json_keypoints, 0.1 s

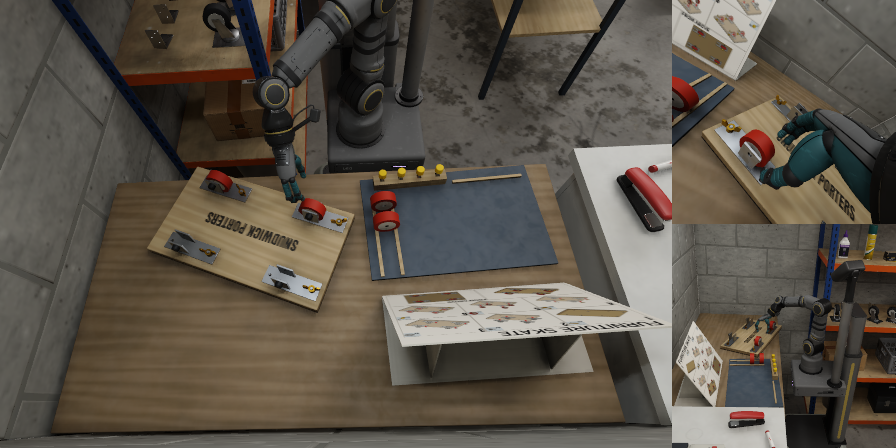R 367 -151 128, 1 22 -98, 99 -14 -2, 48, tips 13 9 105, 20 70 106, 5 70 105. Base. Camera 842 -33 890, -44 -4 -90, 1 100 -5
{"arm": {"points": [365.3, -177.4, 245.5, 333.0, -146.1, 129.1, 400.8, -155.7, 127.8], "thumb": [12.7, 8.7, 104.6], "index": [20.3, 69.7, 105.8], "middle": [5.1, 69.8, 105.5]}, "base": [0.0, 0.0, 0.000]}

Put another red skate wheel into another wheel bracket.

{"arm": {"points": [393.0, -96.7, 242.8, 358.4, -59.2, 128.9, 427.0, -62.2, 127.8], "thumb": [12.9, 9.0, 104.6], "index": [20.0, 69.0, 105.8], "middle": [5.1, 70.0, 105.5]}, "base": [0.0, 0.1, 0.000]}
